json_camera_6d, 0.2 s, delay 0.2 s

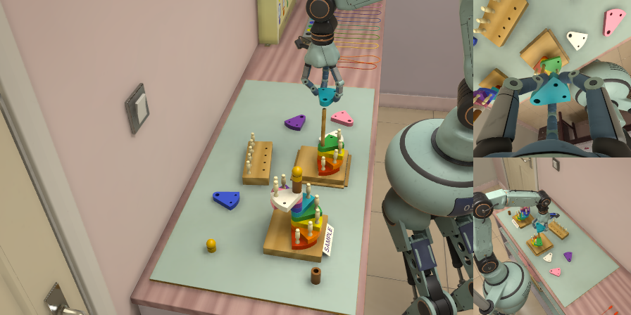R 239 -190 1387, 9 79 61, 99 -16 6, 43, tips 0 -14 145, 17 11 145, -46 27 146. Base. Camera 978, -7 -78 -62
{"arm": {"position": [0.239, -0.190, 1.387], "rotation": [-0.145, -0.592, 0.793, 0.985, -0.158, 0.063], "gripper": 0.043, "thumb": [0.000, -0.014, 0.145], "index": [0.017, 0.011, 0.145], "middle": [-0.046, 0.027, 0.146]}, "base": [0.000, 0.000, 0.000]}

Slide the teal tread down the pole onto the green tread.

{"arm": {"position": [0.240, -0.180, 1.395], "rotation": [-0.155, -0.594, 0.790, 0.983, -0.169, 0.065], "gripper": 0.028, "thumb": [-0.001, -0.001, 0.139], "index": [-0.004, 0.002, 0.134], "middle": [-0.019, 0.013, 0.140]}, "base": [0.000, 0.000, 0.000]}
